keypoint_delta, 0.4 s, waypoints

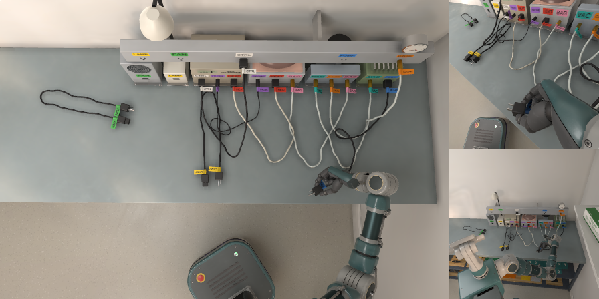R 339 1211 27, -49 71 -51, -33 39 86, 9, tips 15 29 124, 15 63 125, 6 44 67, -9 40 59, -21 39 53. Base. Camera 2125, 0 99 13, 100 0 0

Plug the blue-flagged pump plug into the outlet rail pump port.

R500498500496504508502496492t504533485i506468484m500501496r499502498l500501498 B500499500
